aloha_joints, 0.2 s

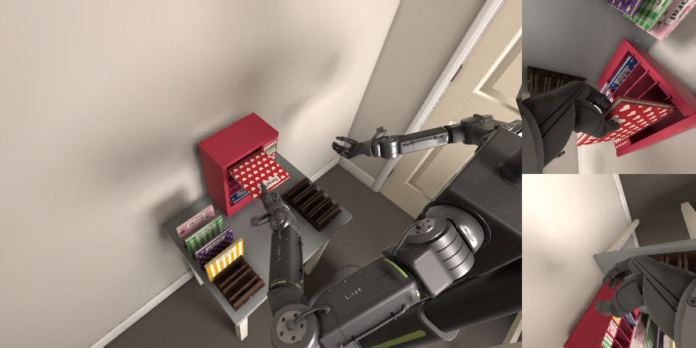R joints 27 57 -65 112 -12 -32 -112, 525 -178 232, 89 42 14, 15 0 -99, 29, tips 13 18 105, 20 61 106, 5 60 105, -8 33 55, -18 32 50. L joints 29 73 -59 120 13 -21 -115, 520 239 297, 92 -38 12, -5 19 98, 6, tips 11 -28 105, 21 -45 105, 8 -47 105, -8 -33 51, -17 -32 46. Torso joints 853. Base. Camera 147 619 1076, 43 -42 -80, -67 -75 4
[0.504, 1.266, -1.038, 2.089, 0.234, -0.366, -2.000, 0.07, 0.011, -0.028, 0.105, 0.021, -0.045, 0.105, 0.008, -0.047, 0.105, -0.008, -0.033, 0.051, -0.017, -0.032, 0.046, 0.463, 0.989, -1.137, 1.962, -0.202, -0.552, -1.961, 0.36, 0.013, 0.018, 0.105, 0.020, 0.061, 0.106, 0.005, 0.060, 0.105, -0.008, 0.033, 0.055, -0.018, 0.032, 0.050, 0.853, 0.000, 0.000, 0.000]

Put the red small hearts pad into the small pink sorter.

[0.624, 1.173, -1.094, 1.988, 0.334, -0.406, -2.079, 0.00, 0.018, -0.061, 0.088, 0.016, -0.029, 0.098, 0.004, -0.032, 0.097, -0.008, -0.034, 0.051, -0.016, -0.032, 0.045, 0.462, 0.990, -1.136, 1.962, -0.203, -0.551, -1.960, 0.36, 0.013, 0.019, 0.104, 0.020, 0.061, 0.105, 0.005, 0.060, 0.105, -0.008, 0.033, 0.055, -0.018, 0.032, 0.050, 0.853, 0.000, 0.000, 0.000]
